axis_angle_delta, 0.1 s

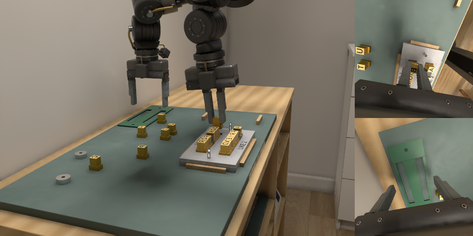R 688 -159 59, 0 0 -100, -100 -8 0, 90. L 434 -30 71, -12 -3 -99, -99 -7 12, 15. Base. Camera 165 732 307, 42 -86 -28, -90 -43 -3

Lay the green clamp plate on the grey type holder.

right position: 0.0 -0.1 -1.1
left position: 0.0 0.1 -0.9; gripper: 0.0
